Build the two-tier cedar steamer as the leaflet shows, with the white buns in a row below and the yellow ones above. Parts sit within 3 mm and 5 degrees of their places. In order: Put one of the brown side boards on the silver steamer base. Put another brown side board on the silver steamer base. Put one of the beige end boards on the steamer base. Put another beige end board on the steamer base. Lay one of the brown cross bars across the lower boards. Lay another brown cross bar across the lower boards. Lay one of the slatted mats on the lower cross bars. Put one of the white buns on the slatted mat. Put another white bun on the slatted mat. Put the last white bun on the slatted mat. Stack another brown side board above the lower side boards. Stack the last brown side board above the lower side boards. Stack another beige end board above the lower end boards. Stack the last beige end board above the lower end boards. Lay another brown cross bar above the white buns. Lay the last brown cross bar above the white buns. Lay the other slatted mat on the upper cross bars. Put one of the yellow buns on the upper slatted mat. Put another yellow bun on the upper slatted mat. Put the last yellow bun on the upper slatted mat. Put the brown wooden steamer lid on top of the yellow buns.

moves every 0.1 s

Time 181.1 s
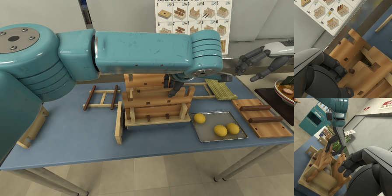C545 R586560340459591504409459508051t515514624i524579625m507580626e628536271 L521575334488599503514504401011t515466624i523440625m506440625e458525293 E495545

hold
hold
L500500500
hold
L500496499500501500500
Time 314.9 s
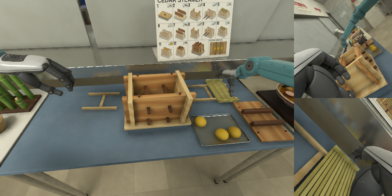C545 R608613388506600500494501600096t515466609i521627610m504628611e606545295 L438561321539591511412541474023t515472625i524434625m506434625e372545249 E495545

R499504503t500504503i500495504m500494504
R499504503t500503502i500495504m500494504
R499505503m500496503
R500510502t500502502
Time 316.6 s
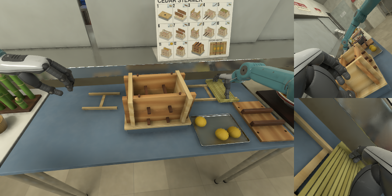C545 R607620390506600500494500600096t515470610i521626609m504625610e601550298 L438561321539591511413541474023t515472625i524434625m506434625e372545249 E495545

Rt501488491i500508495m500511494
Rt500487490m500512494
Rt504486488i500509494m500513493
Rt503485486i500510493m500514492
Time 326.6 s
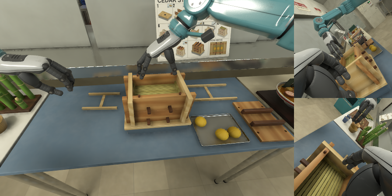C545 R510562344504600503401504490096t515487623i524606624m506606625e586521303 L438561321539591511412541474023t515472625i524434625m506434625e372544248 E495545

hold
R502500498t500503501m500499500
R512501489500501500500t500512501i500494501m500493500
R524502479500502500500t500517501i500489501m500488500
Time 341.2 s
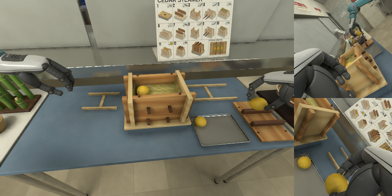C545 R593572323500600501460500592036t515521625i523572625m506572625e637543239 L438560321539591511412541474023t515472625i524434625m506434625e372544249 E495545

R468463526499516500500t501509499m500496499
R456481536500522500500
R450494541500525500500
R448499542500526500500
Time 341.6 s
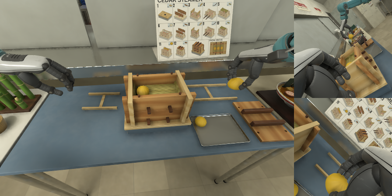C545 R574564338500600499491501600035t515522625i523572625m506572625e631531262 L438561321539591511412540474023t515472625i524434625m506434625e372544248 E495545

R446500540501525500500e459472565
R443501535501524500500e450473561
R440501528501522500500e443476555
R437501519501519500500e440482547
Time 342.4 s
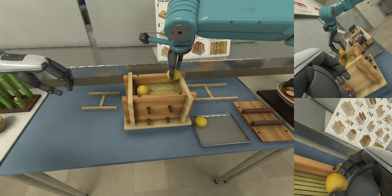C545 R522564348500600500539500592034t515523625i523572625m507572625e585515301 L438560321539591511412540474023t515472625i524434625m506434625e372544248 E495545

R451509485501503501500
R470516490
R487515496
R496508498500500500500
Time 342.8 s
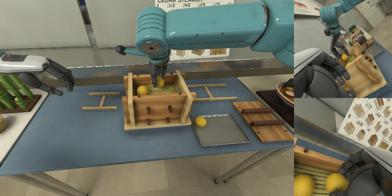C545 R510570345500600501541499591034t515523625i523572625m507572625e572517305 L438561321539591511412540474023t515472625i524434625m506434625e372544248 E495545

hold
hold
R501500501499500500500
hold
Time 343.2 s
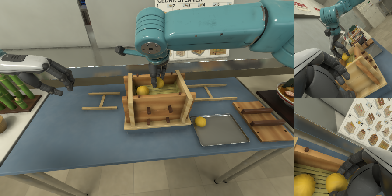C545 R510570345500600500541500591034t515523625i523572625m507572625e571517305 L438561321539591511412541474023t515472625i524434625m506434625e372544248 E495545

R500500500
R500506500
R500516500
R500523500
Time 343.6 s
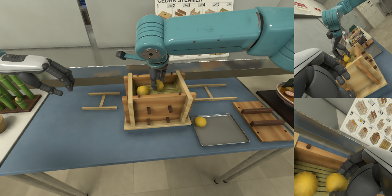C545 R510575345500600500541500591034t515523625i523572625m507572625e571519306 L438561321539591511412541474023t515472625i524434625m506434625e372544248 E495545

R500522500
R500515499
R500507499
R500502500
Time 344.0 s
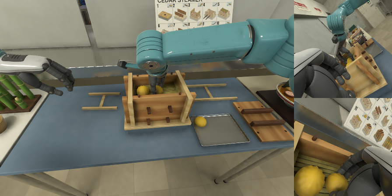C545 R510580345500600500541500591034t515523625i523572625m507572625e571522307 L438561321539591511412541474023t515472625i524434625m506434625e372544248 E495545

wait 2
Rt500503499i500498500m500498499
R500501500t501500500i500501500m500500501
Rt500499500m500501500
R500499500t500499500i500502500m500502500
R500487500t500498500i500502500m500503500e499491498
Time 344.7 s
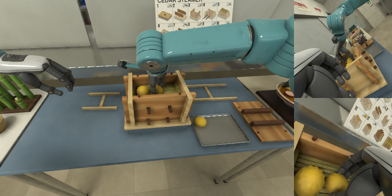C545 R510579345500600500541500591038t515521625i523573625m507573625e571522307 L438561321539591511412541474023t515472625i524434625m506434625e372544248 E495545

R501472500t500497500i500503500m500503500e501482495
R508458498501497500500t500493500i500507500m500506500
R519453496501493500500i500505500
R538466493500486500500
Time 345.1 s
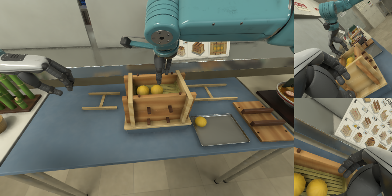C545 R516562344500600501534499594050t515515625i523579625m507579626e577514303 L438560321539591511413541474023t515472625i524434625m506434625e372544248 E495545

R554484490499479500500
R563498488499476500500e577511466
R564503487500476500500
R563507486499476500500
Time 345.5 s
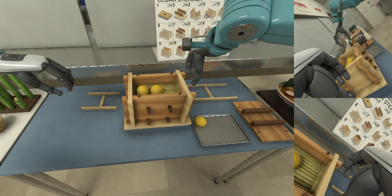C545 R542561338500600501500499600051t515514625i523579625m507580626e608518290 L438560321539591511413541474023t515472625i524434625m506434625e372544248 E495545

R561511487499477500500
R552524490499481499500
R538537493500486499500
R521545496500492500500e517518476
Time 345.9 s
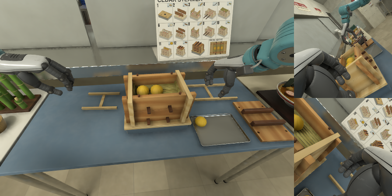C545 R562573335500600500474500597051t515514625i523579625m507580626e627531270 L438560321539591511413541474023t515472625i524434625m506434625e372544248 E495545

R509548498500496500500
R503549500
R501550500
R500549500
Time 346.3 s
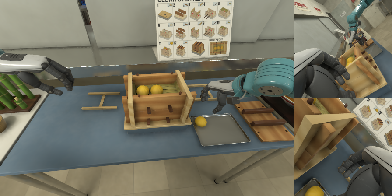C545 R563591334500600500472500596051t515514625i523579625m507580626e629536268 L438560320539591511412541474023t515472625i524434625m506434625e372544248 E495545

R500547500
R500538500
R500528499
R500515500
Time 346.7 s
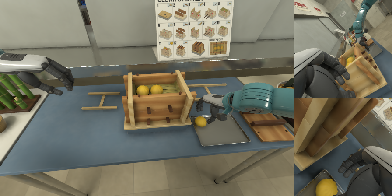C545 R563609334500600500472500596051t515514625i523579625m507580626e628541270 L438560320539591511412540474023t515472625i524434625m506434625e372544248 E495545

hold
R500500500
hold
R500501500t500498500i500502500m500502500
R500506500
R500512500
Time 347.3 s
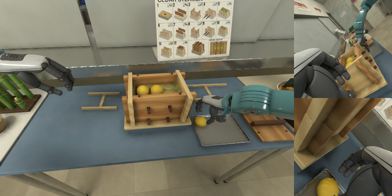C545 R563609334500600500472499596053t515513625i523580625m507581626e628542270 L438560321539591511412541474023t515472625i524434625m506434625e372544248 E495545

R500519500
R500522500
R500515500
R500505500
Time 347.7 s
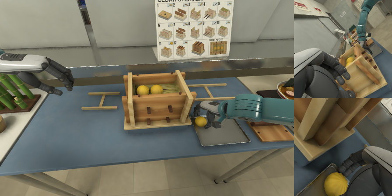C545 R563617334500600500472500596054t515512625i523581625m507582626e627545272 L438560320539591511412540474023t515472625i524434625m506434625e372544248 E495545

hold
hold
Rt500505500i500495500m500495500
hold
Rt500505500i500495500m500495500
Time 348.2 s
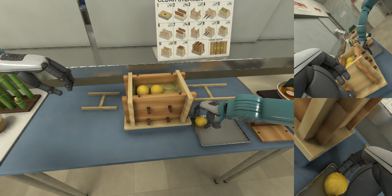C545 R563618334500600500472500596048t515515625i523578625m507578626e627545272 L438560320539591511412541474023t515472625i524434625m506434625e372544248 E495545

Rt500504500i500495500m500495500
Rt500504500i500495500m500495500
Rt500504500i500495500m500495500
Rt500502500i500499500m500499500
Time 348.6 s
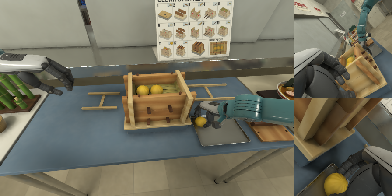C545 R563617334500600500472500596041t515517625i524573626m507573626e627545272 L438560320539591511412541474023t515472625i524434625m506434625e372544248 E495545

Rt500506499i500499500m500498499
Rt500509498i500498499m500497498
Ri500497499
R500493500t500509499i500495499m500495499e500494500
R500479500
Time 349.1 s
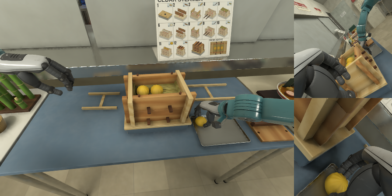C545 R563617334500600500472500596038t515520624i524573625m507573625e627544272 L438560321539591511412541474023t515472625i524434625m506434625e372544248 E495545

R500462500
R500450500
R499443500
R500442500
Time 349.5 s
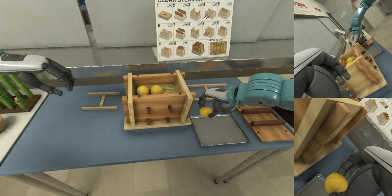C545 R563597334500600501473499596036t515521625i524572625m507572625e629539268 L438560321539591511413541474023t515472625i524434625m506434625e372544248 E495545

R499442500499500500500
R497441501499501500500e498480503
R486445505500505500500e489475516
R469454510500511499500t501508499i499495500m499495499
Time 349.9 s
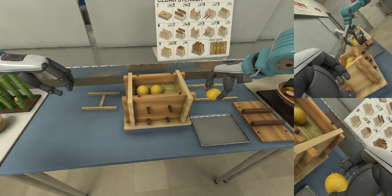C545 R560573335499600500475499597035t515521625i524571625m507572625e627531270 L438560321539591511412541474023t515472625i524434625m506434625e372544248 E495545

R453467515499517499500
R441480519500521500500
R437492520501522500500e436475552
R439502519501522500500e431482545
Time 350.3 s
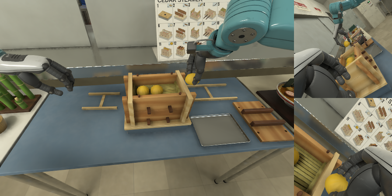C545 R538563342500600500504500600034t516521625i523570626m506571625e606519291 L438561321539591511412540474023t515472625i524434625m506434625e372544248 E495545

R452511514500517500500e444493532
R474520508500509500500e470503517
R491519503501503500500
hold
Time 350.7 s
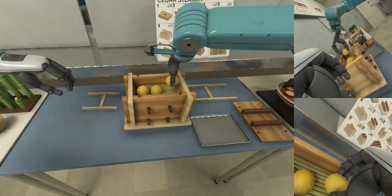C545 R524569346500600500520500598034t516522625i523570626m506570625e590518301 L438560321539591511412540474023t515472625i524434625m506434625e372544248 E495545

hold
hold
hold
R501511500
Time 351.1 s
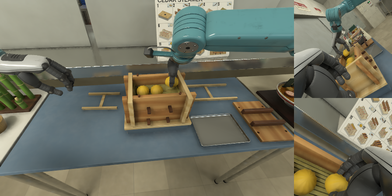C545 R524570346500600500520500598034t516522625i523570626m506570625e590519301 L438560321539591511412541474023t515472625i524434625m506434625e372544248 E495545

R500522501
R500524501
R500519500
R500511500
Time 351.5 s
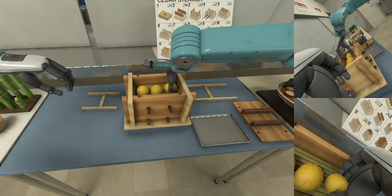C545 R524579346500600500520500598034t516522625i523570626m506570625e590523302 L438560321539591511412541474023t515472625i524434625m506434625e372544248 E495545

R500504500
hold
hold
R500501500t500504499i500498499m500498499
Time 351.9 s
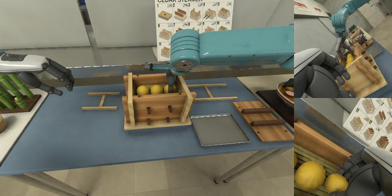C545 R524580346500600500520500598033t516522625i523570626m506570625e590524302 L438560321539591511412541474023t515472625i524434625m506434625e372544248 E495545

Rt500499500i500499500m500499500
Ri500501500m500501500
R500498500t500499500i500502500m500502500
R500486500t500498500i500503500m500503500
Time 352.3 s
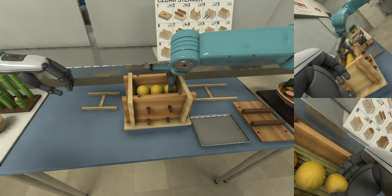C545 R524580346500600500520500598037t515520625i523571626m506572625e590524302 L438560321539591511412541474023t515472625i524434625m506434625e372544248 E495545

R501471500t500497500i500503500m500503500e499484496
R503457501t500493500i500508500m500507500e502477492 Le500499500
R509453504500499500500t500495500
R529475512500496500500
